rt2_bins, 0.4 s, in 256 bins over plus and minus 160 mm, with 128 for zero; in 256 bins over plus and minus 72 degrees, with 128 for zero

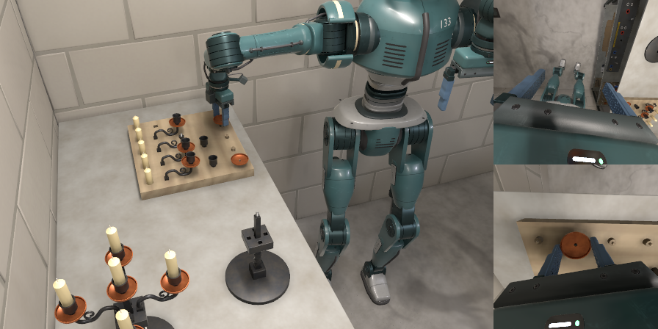R -101 -536 924, 0 0 -100, 90 44 0, 54. L 417 -4 1257, 0 0 -100, 0 -100 0, 110. Base. Camera 1214 -563 1780, -77 7 -63, 10 99 -2

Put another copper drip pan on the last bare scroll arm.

0 147 107 140 128 130 182 153 128 128 128 128 128 128 0 128 128 128
